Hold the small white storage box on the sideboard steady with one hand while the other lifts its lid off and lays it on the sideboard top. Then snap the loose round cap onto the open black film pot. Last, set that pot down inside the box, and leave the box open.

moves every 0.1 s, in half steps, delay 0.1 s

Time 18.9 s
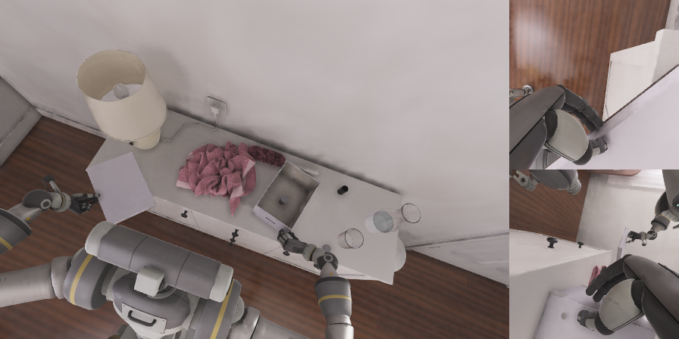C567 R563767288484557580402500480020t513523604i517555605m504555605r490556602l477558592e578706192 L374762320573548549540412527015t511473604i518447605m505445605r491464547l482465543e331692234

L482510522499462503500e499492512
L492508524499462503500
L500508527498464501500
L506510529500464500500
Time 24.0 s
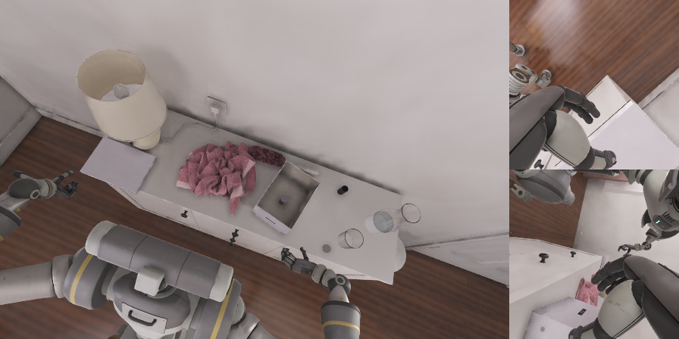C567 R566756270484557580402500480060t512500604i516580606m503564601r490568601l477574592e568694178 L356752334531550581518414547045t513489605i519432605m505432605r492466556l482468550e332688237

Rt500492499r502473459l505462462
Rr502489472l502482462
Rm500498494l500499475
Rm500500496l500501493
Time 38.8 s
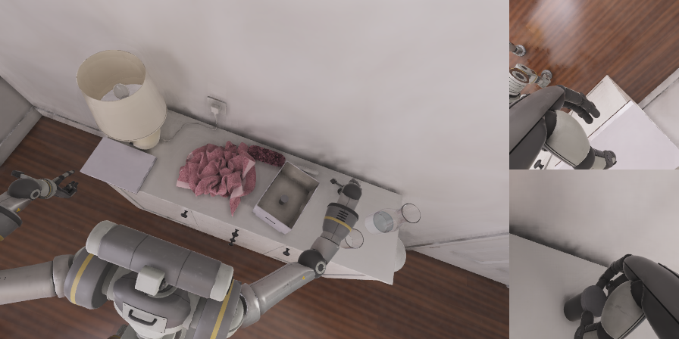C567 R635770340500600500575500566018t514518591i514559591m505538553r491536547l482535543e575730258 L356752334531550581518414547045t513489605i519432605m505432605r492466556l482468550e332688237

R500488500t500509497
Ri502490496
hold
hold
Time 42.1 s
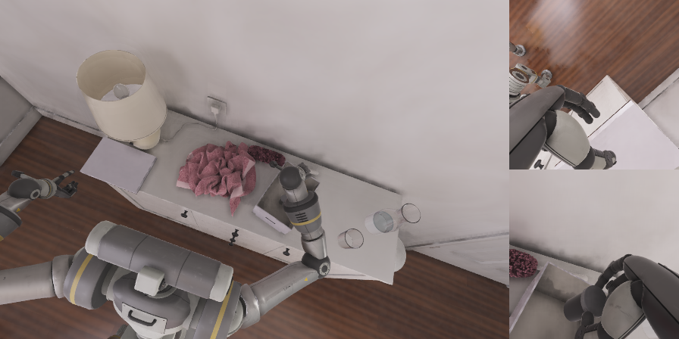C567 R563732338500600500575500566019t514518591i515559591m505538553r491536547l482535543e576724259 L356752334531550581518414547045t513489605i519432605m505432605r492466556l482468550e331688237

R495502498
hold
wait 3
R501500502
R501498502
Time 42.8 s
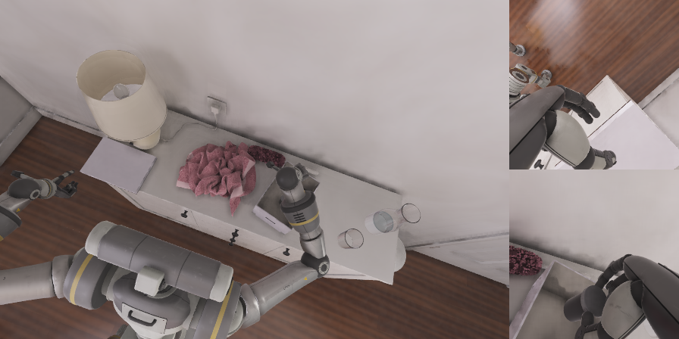C567 R562732338500600500575500566019t514518591i515559591m505538553r491536547l482535543e576725259 L356752334531550581518414547045t513489605i519432605m505432605r492466556l482468550e331688237

hold
hold
hold
R498514501500498500500
R498532501500496500500
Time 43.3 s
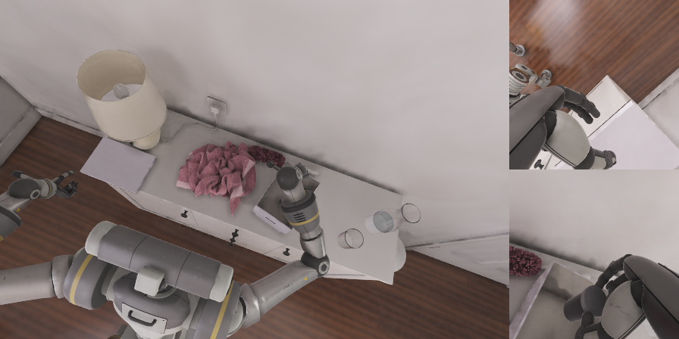C567 R562732338500600500575500566019t514518591i515559591m505538553r491536547l482535543e576725259 L356752334531550581518414547045t513489605i519432605m505432605r492466556l482468550e331688237

R496554502500492500500
R496574502500492500500e507526474
R496586500500494500500
R497588499
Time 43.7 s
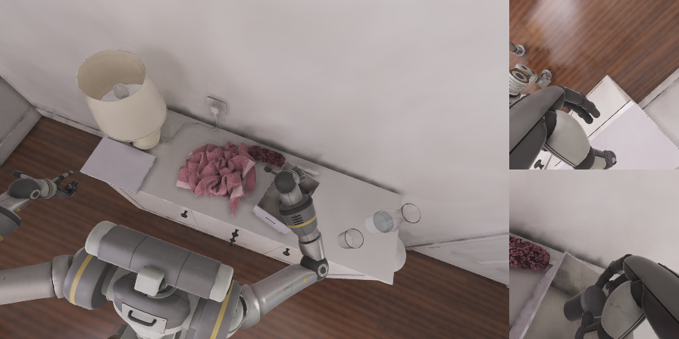C567 R562745339500600500572500570019t514518591i515559591m505538553r491536547l482535543e577731254 L356752334531550581518414547045t513489605i519432605m505432605r492466556l482468550e332688237

R500588500501498502500
R500582500
R500568500
R500550500
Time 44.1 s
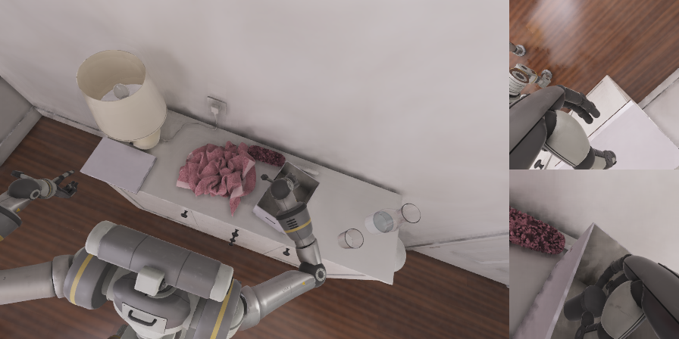C567 R561763339499600500571501571019t514518591i515559591m505538553r491536547l482535543e576738250 L356752334531550581518414547045t513489605i519432605m505432605r492466556l482468550e332688237

R500532500
R500518500e501500497
R500510500
R500506500
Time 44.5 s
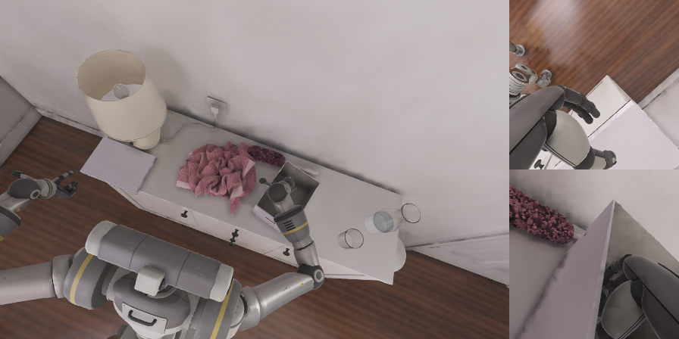C567 R561770339499600500571500571019t514518591i515559591m505538553r491536547l482535543e576739249 L356752334531550581518414547045t513489605i519432605m505432605r492466556l482468550e332688237

R500504500
hold
hold
Rt501514495i502485493
R500502500t502520492i503480489
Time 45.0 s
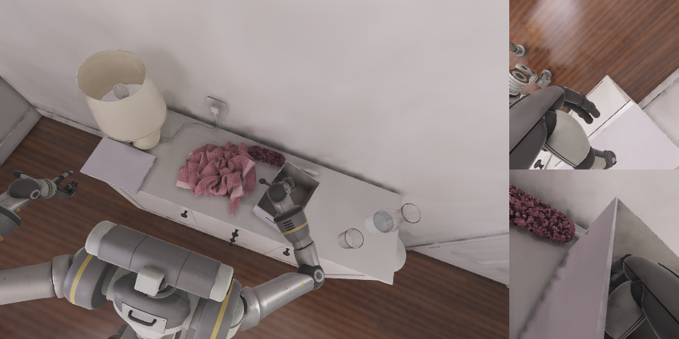C567 R561770339499600500571500571018t514518591i515559591m505538553r491536547l482535543e576739249 L356752334531550581518414547045t513489605i519432605m505432605r492466556l482468550e332688237

Rt502521492
R500502500t502516495i502484493
Rt501505499i499494498
Rt501499500i498501500
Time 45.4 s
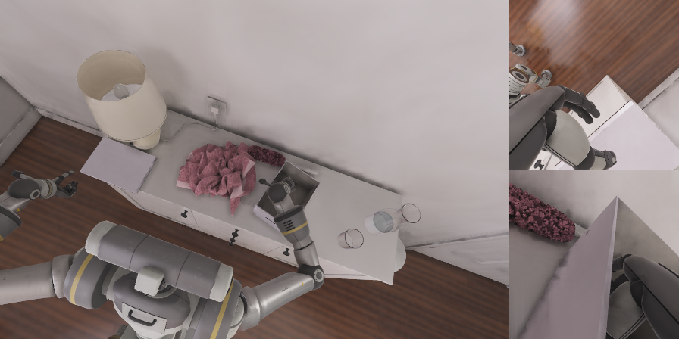C567 R561771339499600500571500571018t513518591i517558591m505538553r491536547l482535543e576739249 L356752334531550581518414547045t513489605i519432605m505432605r492466556l482468550e332688237

Ri499501500
Rt500498500
Ri499500500
Rt499496500i499502500
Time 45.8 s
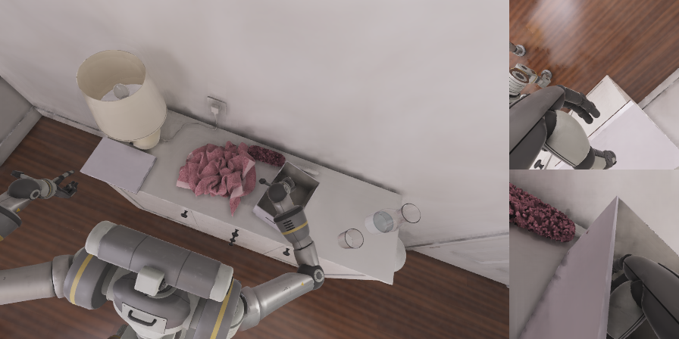C567 R561771339499600500571500571021t513516591i515561591m505538553r491536547l482535543e576739249 L356752334531550581518414547045t513489605i519432605m505432605r492466556l482468550e332688237

Rt499493500i499507500m500499503r500500501l500499502
Rt498492500i498510500m500499506r500497503l500499503
Rt500496500i499506500m500498506r500498505l501498505
Rt501500500m500499506r500499503l500499503
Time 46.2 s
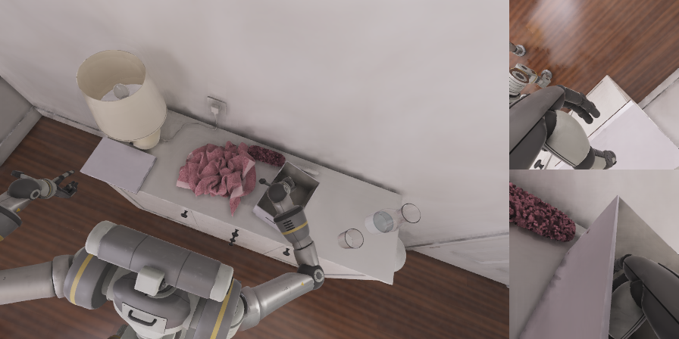C567 R561771339499600500571500571031t512509591i513568591m505537557r491534549l481534545e576739249 L356752334531550581518414547045t513489605i519432605m505432605r492466556l482468550e332688237

Rm500500504r500500502l500500503
Rr500500502l500500501
R500494500l501500501
R500486500m500500501l501500501
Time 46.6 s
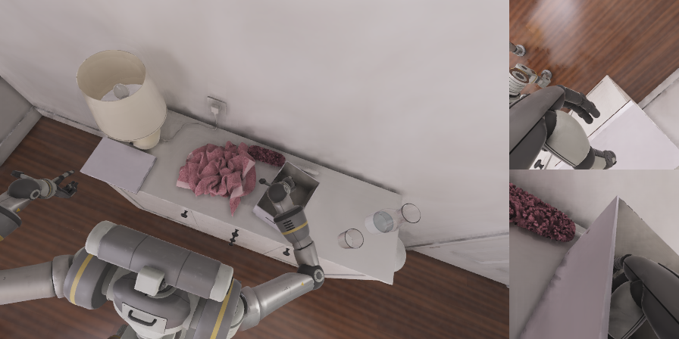C567 R561771339499600500571500571030t513510591i513569591m505537562r491534552l481533548e576739249 L356752334531550581518414547045t513489605i519432605m505432605r492466556l482468550e332688237

R500466500r500500502
R500444500l500500501
R500420500r500500502
R499402498
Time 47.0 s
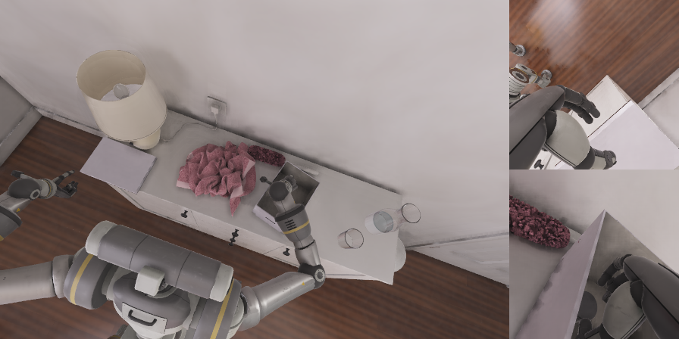C567 R561761339499600500571500571030t513510591i513569591m505537562r491534555l482533549e577735251 L356752334531550581518414547045t513489605i519432605m505432605r492466556l482468550e332688237

R498396492503500496500e505456515
R496398484504500494500e508454507
R494404462509500491500
R493412443515500486500
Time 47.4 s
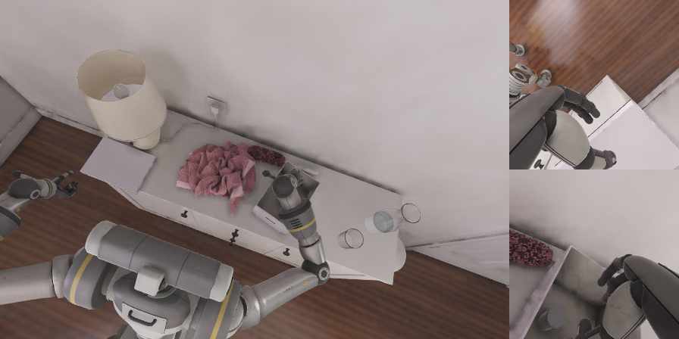C567 R561739336503600503571496571030t513510591i513569591m505537562r491534555l482533549e578726252 L356752334531550581518414547045t513489605i519432605m505432605r492466556l482468550e331688237

R492420432518500482500
R491430433518500482500
R493450447513500486500
R496468466509500491500
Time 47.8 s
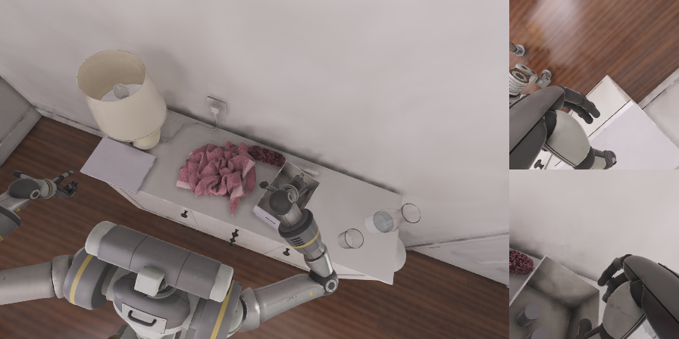C567 R559722322515597516569478569030t513510591i513569591m505537562r491534555l482533549e582721244 L356752334531550581518414547045t513489605i519432605m505432605r492466556l482468550e331688237

R498484483
hold
hold
hold
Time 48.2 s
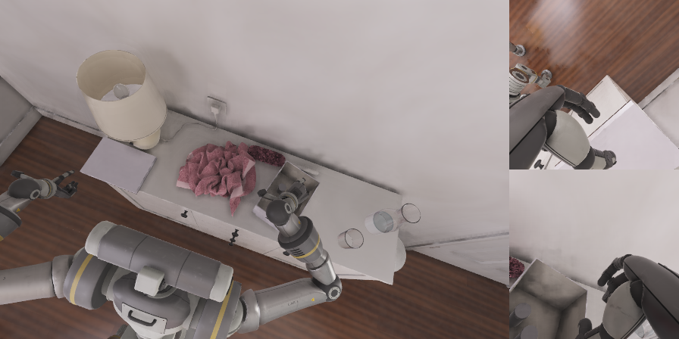C567 R559719319518597519568474568030t513510591i513569591m505537562r491534555l482533549e582721242 L356752334531550581518414547045t513489605i519432605m505432605r492466556l482468550e331688237

hold
hold
hold
hold
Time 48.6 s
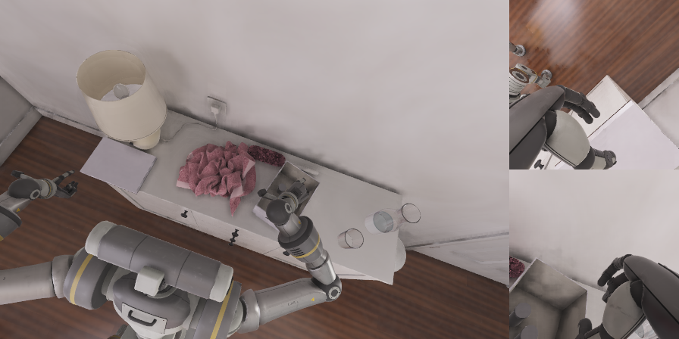C567 R559719319518597518568474568030t513510591i513569591m505537562r491534555l482533549e582721242 L356752334531550581518414547045t513489605i519432605m505432605r492466556l482468550e331688237

hold
hold
hold
hold
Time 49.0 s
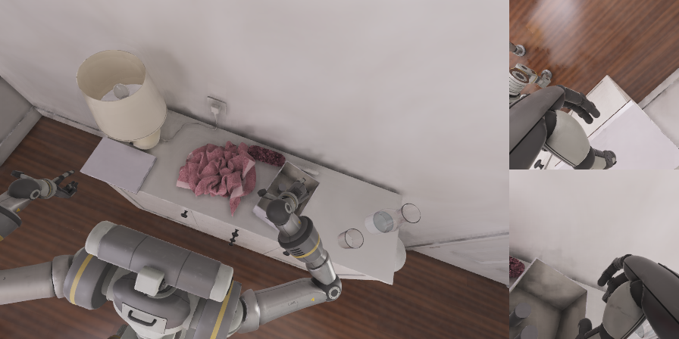C567 R559719319518597518568474568030t513510591i513569591m505537562r491534555l482533549e582721242 L356752334531550581518414547045t513489605i519432605m505432605r492466556l482468550e332688237

done
